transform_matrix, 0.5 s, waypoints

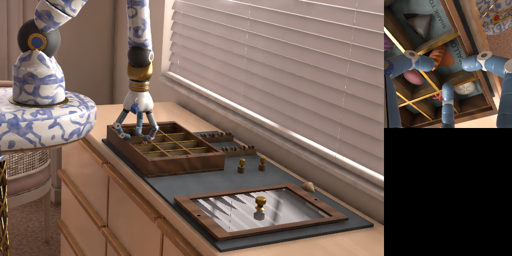R 346 -20 57, 0 0 -100, -53 85 0, 42, tips 0 -29 132, 25 14 132, -25 15 133. Base. Camera -336 -1683 614, 44 85 -27, 89 -44 7
matrix: -0.851 -0.525 0.001 0.346 -0.525 0.851 0.001 -0.020 -0.001 0.000 -1.000 0.057; gripper: 0.042; thumb: 0.000 -0.029 0.132; index: 0.025 0.014 0.132; middle: -0.025 0.015 0.133
base: 0.000 0.000 0.000

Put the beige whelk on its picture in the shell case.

matrix: -0.851 -0.525 0.001 0.346 -0.525 0.851 0.001 -0.020 -0.001 0.001 -1.000 0.084; thumb: 0.000 -0.029 0.133; index: 0.025 0.014 0.133; middle: -0.026 0.015 0.133
